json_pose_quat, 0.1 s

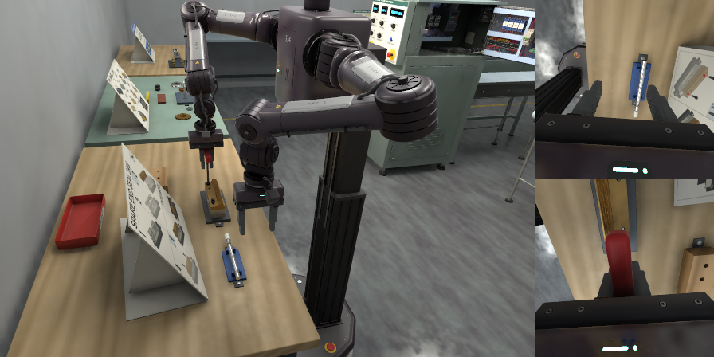R 356 -107 127, -1 -1 -100, 100 0 -1, 17. L 288 332 174, 0 -1 -100, 100 0 0, 64. Base. Camera 478 1036 725, -25 -83 -49, -96 26 4
{"right": {"position": [0.356, -0.107, 0.127], "rotation": [0.001, 0.707, 0.708, -0.007], "gripper": 0.017}, "left": {"position": [0.288, 0.332, 0.174], "rotation": [0.002, 0.708, 0.706, -0.003], "gripper": 0.064}, "base": [0.000, 0.000, 0.000]}

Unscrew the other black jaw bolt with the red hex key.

{"right": {"position": [0.357, -0.106, 0.127], "rotation": [0.002, 0.669, 0.744, -0.007], "gripper": 0.000}, "left": {"position": [0.288, 0.332, 0.173]}}
